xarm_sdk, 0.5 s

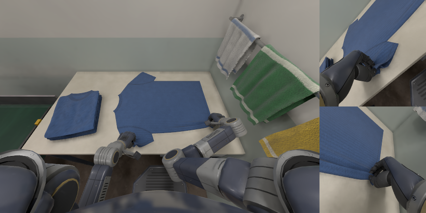R 416 -331 816, 0 0 -100, 99 -14 0, 0, tips 17 45 121, 22 59 125, 4 55 124, -12 53 122, -28 54 109. L 292 161 815, 0 0 -100, -98 18 0, 0, tips 16 -45 121, 20 -59 125, 4 -55 123, -12 -53 122, -28 -55 109. Base. Head 0 54. Camera 103 0 1454, 58 0 -81, 0 -100 0
right.set_servo_cartesian([415.6, -331.2, 815.6, 179.8, 0.2, 82.2])
right.set_gripper_position(0)
right.move_thumb(17.4, 44.9, 121.5)
right.move_index(21.7, 59.1, 125.3)
right.move_middle(3.7, 55.1, 124.0)
right.move_ring(-12.1, 52.6, 121.7)
right.move_little(-27.7, 54.5, 109.1)
left.set_servo_cartesian([291.6, 160.8, 815.4, 179.9, 0.0, -100.3])
left.set_gripper_position(0)
left.move_thumb(16.0, -45.4, 120.8)
left.move_index(20.0, -59.0, 124.9)
left.move_middle(4.1, -54.5, 123.4)
left.move_ring(-12.1, -53.2, 121.7)
left.move_little(-27.7, -55.2, 109.1)
base.move(0.0, 0.0, 0.0)
head.move(0.0, 54.4)

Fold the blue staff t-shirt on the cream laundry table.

right.set_servo_cartesian([421.0, -330.5, 824.7, 180.0, 0.2, 82.2])
right.move_thumb(18.8, 65.6, 110.8)
right.move_index(19.6, 41.8, 119.1)
right.move_middle(4.7, 49.1, 122.0)
right.move_ring(-12.1, 51.4, 121.7)
right.move_little(-27.7, 53.4, 109.1)
left.set_servo_cartesian([306.2, 161.3, 844.1, 179.7, 0.1, -100.2])
left.move_thumb(18.4, -64.4, 111.8)
left.move_index(20.0, -43.0, 118.9)
left.move_middle(4.0, -49.6, 121.5)
left.move_ring(-12.1, -52.1, 121.7)
left.move_little(-27.6, -54.9, 109.1)
